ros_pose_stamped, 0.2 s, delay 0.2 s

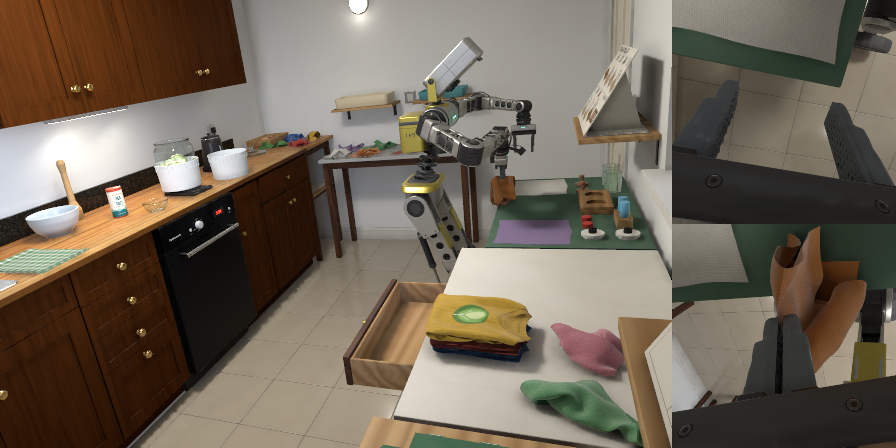R 319 -75 923, -1 37 -93, 3 -93 -37, 2. L 379 304 949, 0 -21 -98, -100 -1 0, 66. Base. Camera 567 -2294 1501, -41 86 -31, 91 39 -14
right_pose: {position: {x: 0.3187, y: -0.0748, z: 0.9232}, orientation: {x: -0.982, y: -0.016, z: 0.004, w: 0.188}}
right_gripper: {position: 0.0018}
left_pose: {position: {x: 0.3787, y: 0.3035, z: 0.9491}, orientation: {x: 0.706, y: -0.701, z: 0.073, w: 0.075}}
left_gripper: {position: 0.0660}
base: {forward: 0.0000, left: 0.0000, turn_left: 0.000}

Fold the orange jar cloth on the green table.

right_pose: {position: {x: 0.3194, y: -0.1019, z: 0.8953}, orientation: {x: -0.971, y: -0.012, z: 0.003, w: 0.240}}
right_gripper: {position: 0.0000}
